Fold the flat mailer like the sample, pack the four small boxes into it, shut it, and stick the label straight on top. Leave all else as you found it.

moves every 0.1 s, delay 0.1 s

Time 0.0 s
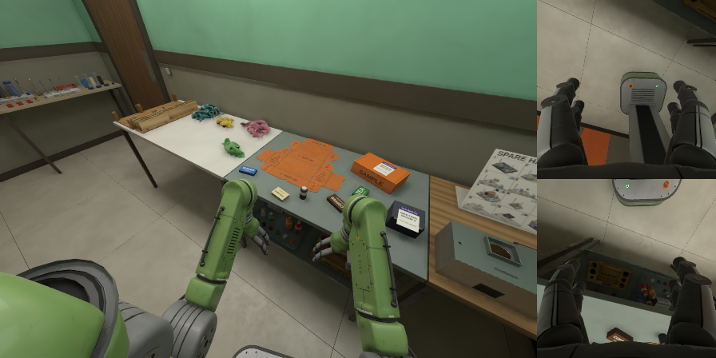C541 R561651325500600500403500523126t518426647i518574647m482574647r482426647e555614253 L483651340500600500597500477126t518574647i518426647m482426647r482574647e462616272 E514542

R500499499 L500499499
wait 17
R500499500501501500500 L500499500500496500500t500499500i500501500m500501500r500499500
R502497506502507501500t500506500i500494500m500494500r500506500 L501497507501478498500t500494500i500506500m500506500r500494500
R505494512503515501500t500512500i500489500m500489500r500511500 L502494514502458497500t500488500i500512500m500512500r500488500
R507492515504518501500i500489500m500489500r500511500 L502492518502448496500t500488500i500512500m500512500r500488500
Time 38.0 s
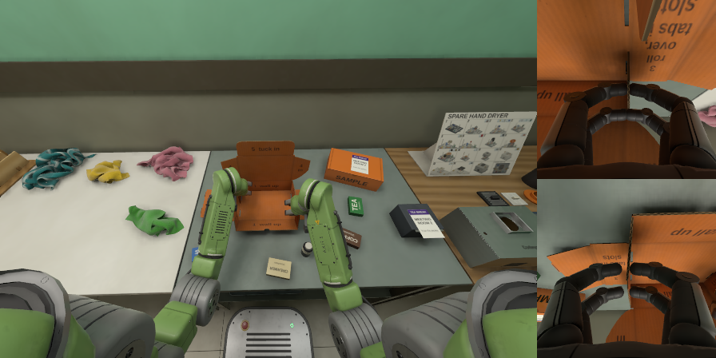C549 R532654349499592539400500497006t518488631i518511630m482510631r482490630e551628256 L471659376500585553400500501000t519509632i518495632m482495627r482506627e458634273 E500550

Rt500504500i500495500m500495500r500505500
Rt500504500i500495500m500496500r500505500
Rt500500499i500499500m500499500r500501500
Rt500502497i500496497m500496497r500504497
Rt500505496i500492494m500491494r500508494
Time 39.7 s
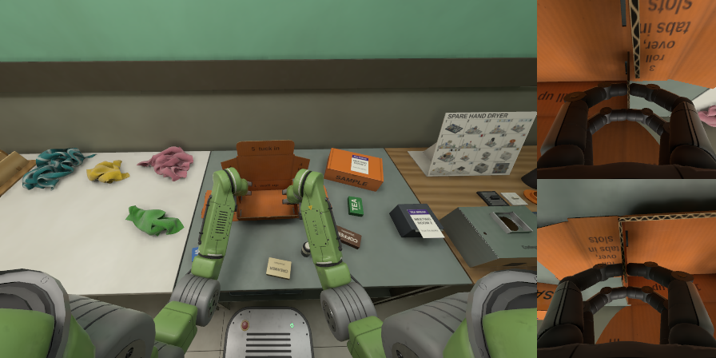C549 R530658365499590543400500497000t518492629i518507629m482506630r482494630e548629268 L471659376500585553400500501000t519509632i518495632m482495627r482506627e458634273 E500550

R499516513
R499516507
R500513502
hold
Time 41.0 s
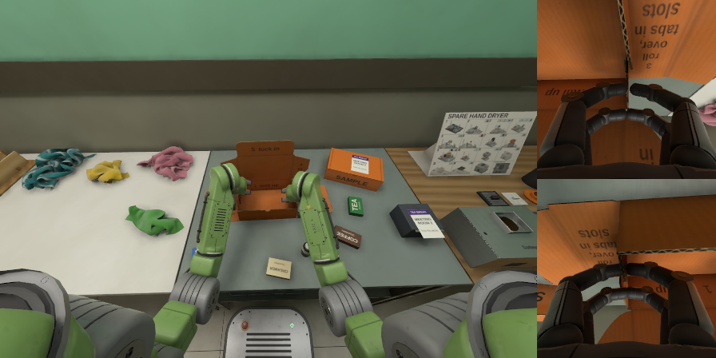C549 R530662369499589546400500497000t518492629i518507629m482506629r482495628e548630269 L471653373500586550400500501003t519512632i518493633m482493628r482508628e458633273 E500550

L472484486491475491500t500504499i500491499m500494502r500506502
L467499492488467489500t500502499i500494498m500494502
L466507495487464488500i500498499m500497502
L465509497487462488500r500501501
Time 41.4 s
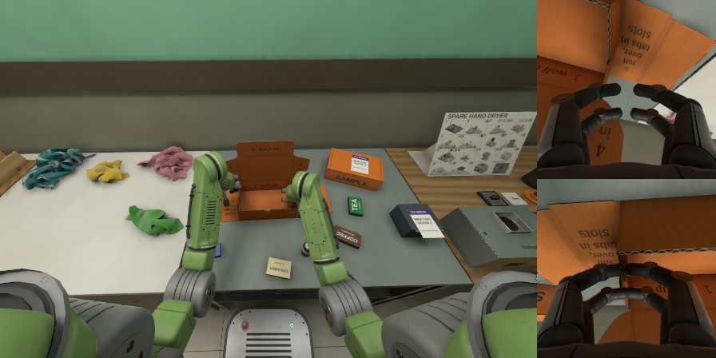C549 R530662369499589546400500497000t518492629i518507629m482506629r482495628e548630269 L459647367496592539407511464015t519516631i518485631m482487629r482514630e456629276 E500550

L465510497487462488500m500499501
L464510497487463487500
L464510496488463487500r500501500
L465510496488463488500e483487516
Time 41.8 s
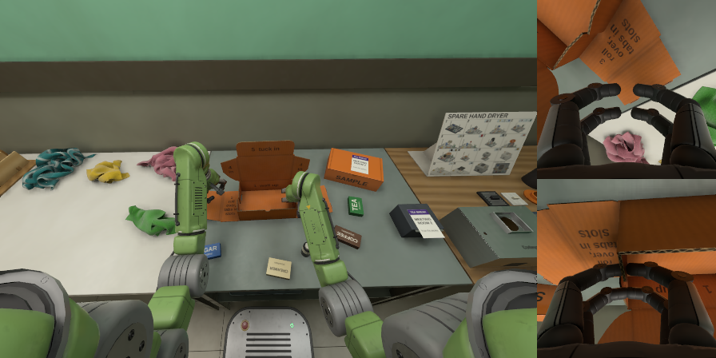C549 R530662369499589546400500497000t518492629i518507629m482506629r482495628e548630269 L444651365498598519442514420014t519515631i518485631m482485631r482514630e452625284 E500550

L464510496488463488500
L464509496488464488500
L467510495489466489500
L479506497493478493500
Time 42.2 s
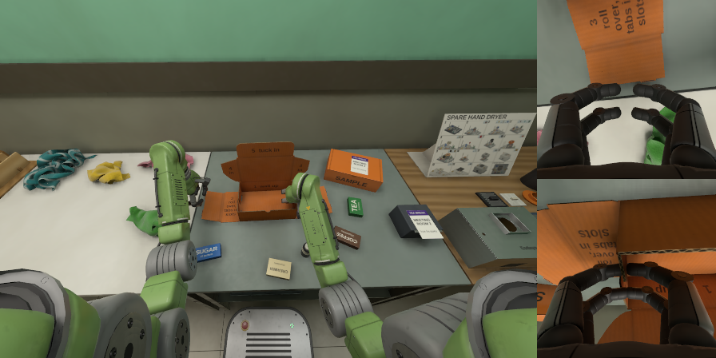C549 R530663369499589546400500497000t518492629i518507629m482506629r482495628e548631269 L428657362512599502498503400014t519515631i518485631m482485631r482515630e442621291 E500550

Le496482499
L500500500
hold
Le501482496
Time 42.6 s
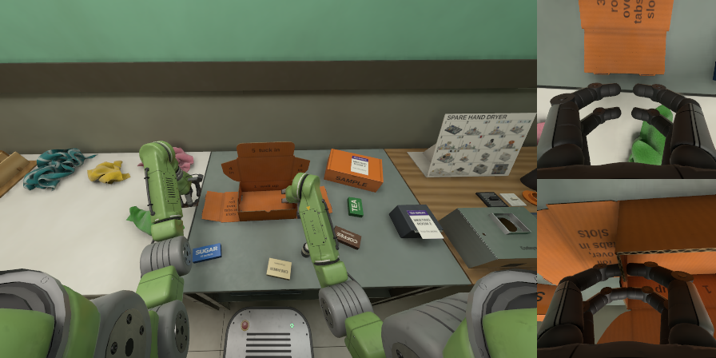C549 R530663369499589546400500497000t518492629i518507630m482506629r482495628e548631269 L426658362514599501506500400014t519515631i518485631m482485631r482515630e440620292 E500550

Le501482496
L501500501
L501500502
hold
Le501482497
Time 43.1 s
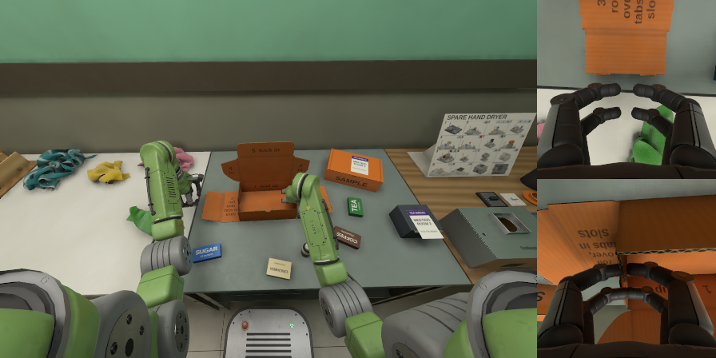C549 R530663369499589546400500497000t518492629i518507630m482506629r482495628e548631269 L426658362514599501506500400014t519515631i518485631m482485631r482515630e440620292 E500550

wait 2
L500514500500500495500
L500528500500500490500e493512497
L501531499500499491500
L501524500
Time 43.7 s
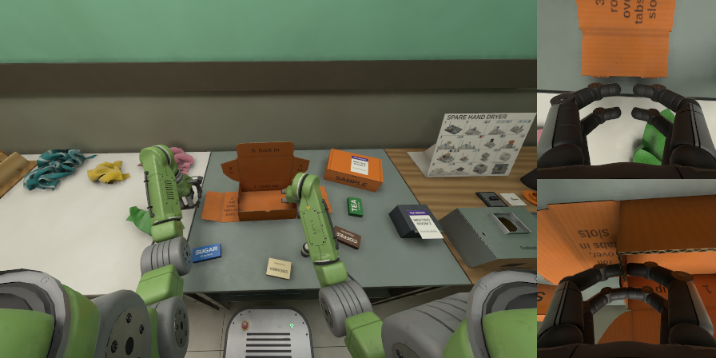C549 R530663369499589546400500497000t518492629i518507630m482506629r482495628e548631269 L426663362520598501505500400014t519515631i518485631m482485631r482515630e438623292 E500550

L501521500
L502519500
L504510501
L507501501
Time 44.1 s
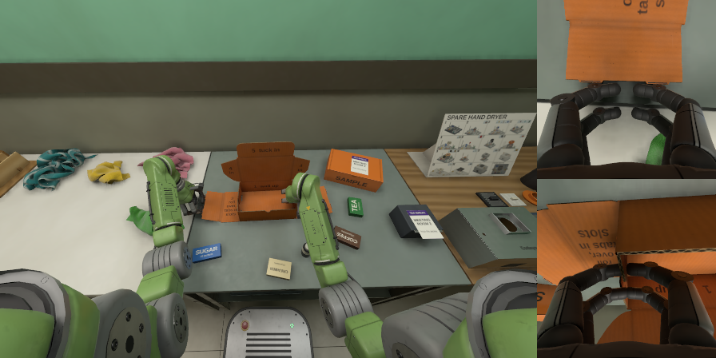C549 R530663369499589546400500497000t518492629i518507630m482506629r482495628e548631269 L427673362524597501506500400014t519515631i518485631m482485631r482515630e438627291 E500550

L510494501500500498500
L513491500500500496500
L515489501500500495500
L517491501500500495500
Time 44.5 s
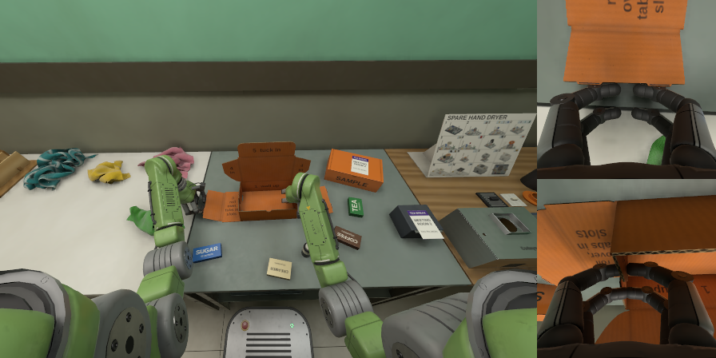C549 R530663369499589546400501496000t518492630i518507630m482506629r482495628e549631269 L430671362526596502506500400014t518515631i518485631m482485631r482515630e439627291 E500550

L521499501500500492500
L522507500500500490500t500500499
L520508501500500489500
L518505501500501490500
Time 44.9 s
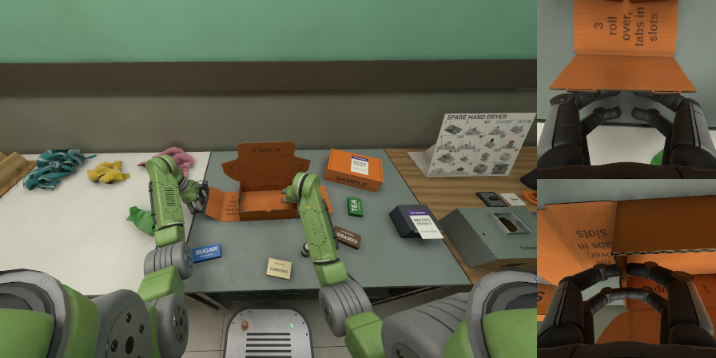C549 R530663369499589546400500496000t518492630i518507630m482506629r482495628e548631269 L438670362539592502506499400014t518515630i518485631m482485631r482515630e439628291 E500550

L514494501499501491500
L511482500498501492500
L512473501498501494500
L518471501498501495500t500500501
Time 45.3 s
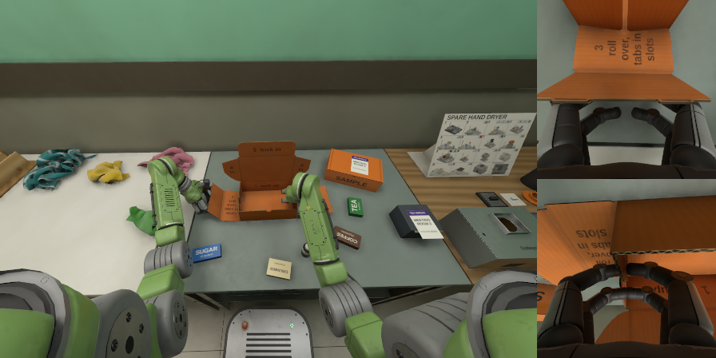C549 R530663369499589546400501496000t518492630i518507629m482506629r482495628e548631269 L443668363549587500505497400014t518515630i518485631m482485631r482515630e438627292 E500550

L525472502499501495500i500500499
L531475502499502495500
L536480502498502495500
L539486502498501495500
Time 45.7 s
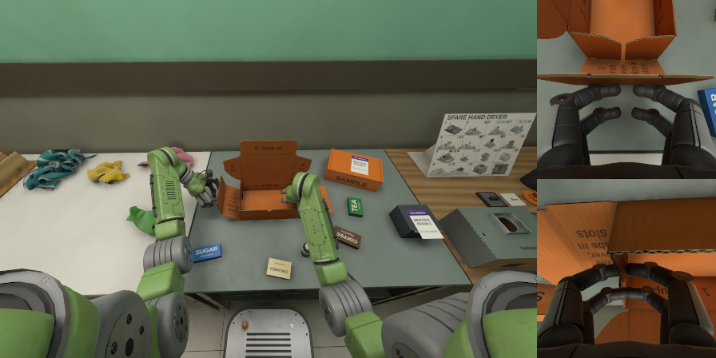C549 R530663369499589546400500496000t518492629i518507629m482506629r482495628e548631269 L452656363555583498503495400014t518515631i518485630m482485631r482515630e440623294 E500550

L539493502499501495500
L536499502499501495500i500501501
L527505501
L518508501i500500502
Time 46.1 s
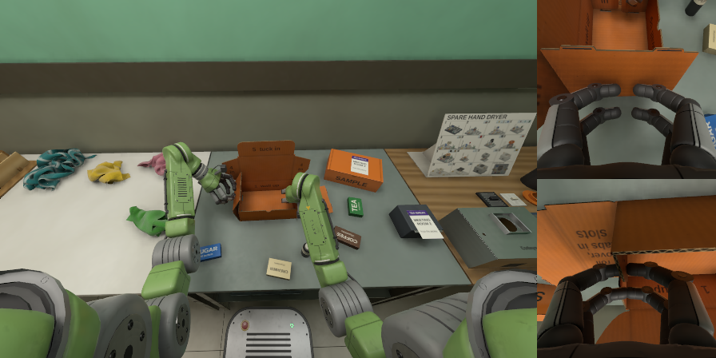C549 R530663369499589546400500497000t518492630i518507629m482506629r482495628e548631269 L468652364561579495501493400014t518515631i518485629m482485631r482515630e444624295 E500550

L513511501501500502500
L510512500502499506500
L507512500502498509500i500498502
L504513499503497512500i500497503
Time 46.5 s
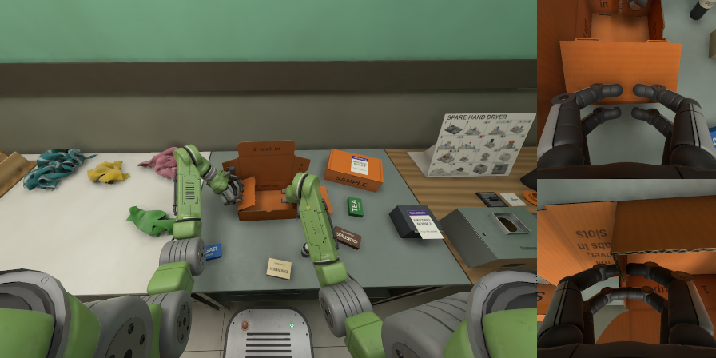C549 R530663369499589546400501497000t518492630i518507629m482506629r482495628e548631269 L474656365557582497502495400012t518515630i518487629m482485631r482515630e448628294 E500550

L503514500503497513500i500497503
L502513500503498513500i500496503
L500512500501499514500
L499511500500499515500
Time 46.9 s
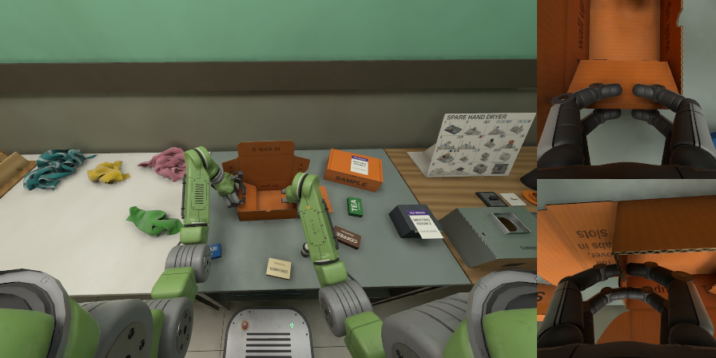C549 R530663369499589546400500497000t518492630i518507629m482506629r482495628e548631269 L474661365543590502506500400012t518515630i518486630m482485630r482515630e452630291 E500550

L499511500499500515500
L499511500501500515500i500497502
L498510503509498515500m500499500
L497509506519496515500
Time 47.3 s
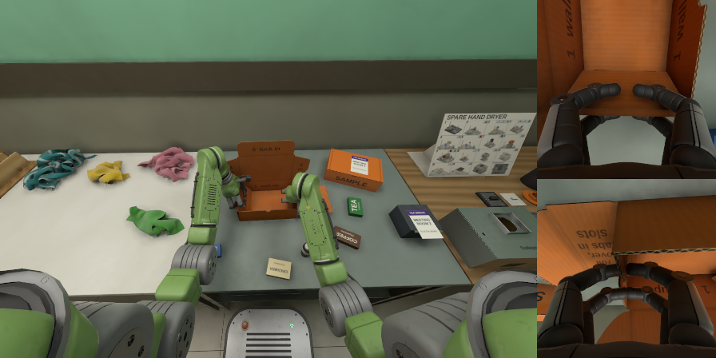C549 R530663369499589546400500497000t518492630i518507629m482506629r482495628e548631269 L474664365523597504506503400014t518515630i518484631m482485631r482515630e456631289 E500550

L496507509526496514500t500501501
L496505511528496514500i500499500
L495503512528497513500i500502498
L495501513527498512500
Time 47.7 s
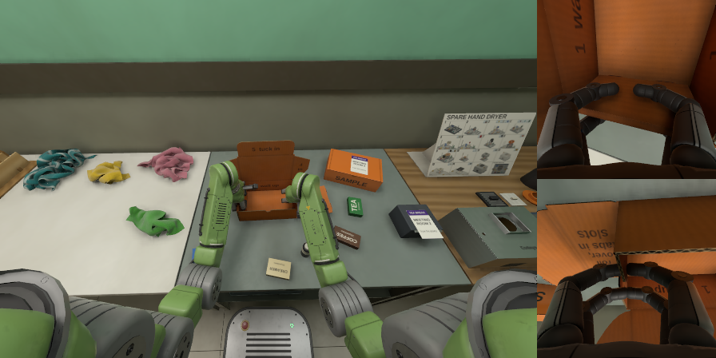C549 R530663369499589546400500497000t518492629i518507629m482506629r482495628e548631269 L472666369505594534508533406017t519515631i518483633m482485631r482515630e458638279 E500550

L494501511523499514500
L492504508517500517500
R500506499 L490507507510500520500t499496499r500500501
R499503499 L490509506505499521500t499495499
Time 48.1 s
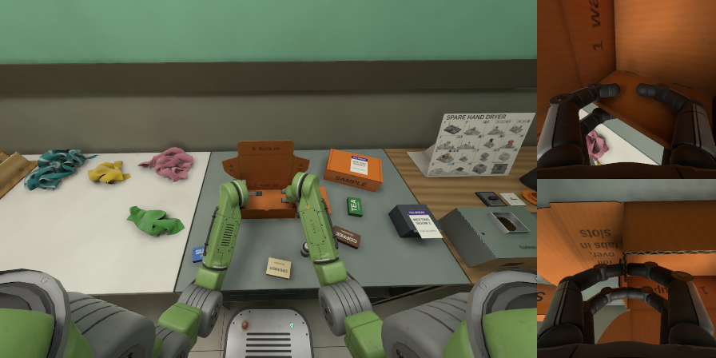C549 R529663370499589546400500497000t518492629i518507629m482506629r482495629e547631270 L471664374491580560500560420019t519519632i518484631m482485631r482515630e458643269 E500550

R499500499 L491509505503498515500t499495499
R499497499 L493508503503498508500t499496500
R499497499 L495507502503498503500
L497507501503499501500t500499501
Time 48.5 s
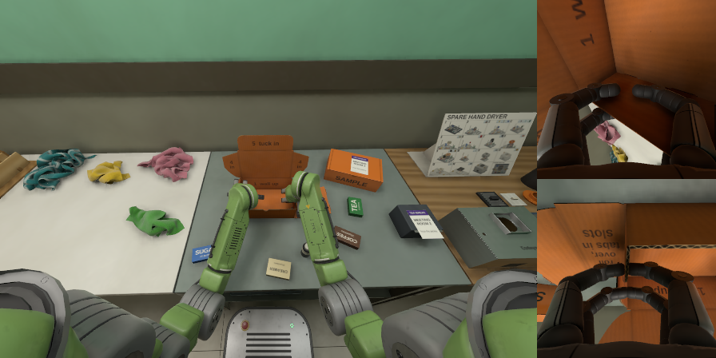C549 R529662368499589545400500497000t518493629i518507630m482506629r482495629e547630269 L469664374478576561489560421013t518513630i518484631m482485631r482515631e460643267 E500550

L498510500503499498500t500500501
L498513500503498495500t500501501
L498518500502498496500
L499521500t500503502r500501500
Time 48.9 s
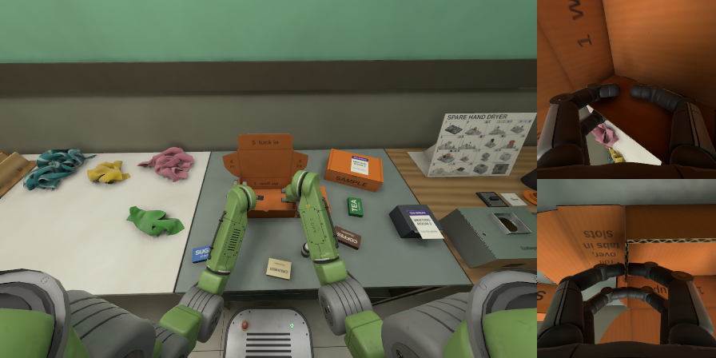C549 R529662368499589545400500497000t518493629i518507630m482506630r482495629e548630269 L469667374481576562492562422011t518512630i518484631m482485631r482515631e459643266 E500550

L499519499t500503501
L499518499502499501500t500504501r500500499
Ri500489493m500489494 L499514500504498499500r500500499
L500510500505498497500t501502501
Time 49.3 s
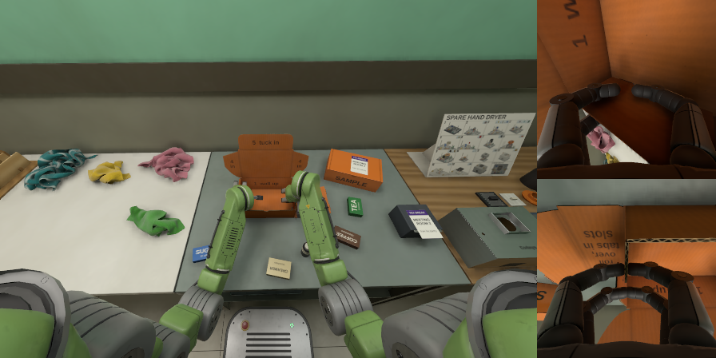C549 R529662369499589545400500497000t518493629i518507630m482506630r482495629e548630270 L470668375484578560494560421014t518514631i518484631m482485631r482515631e459643268 E500550

L499509500505498498500
L499509500505498500500t500499500
Lt500499499
hold
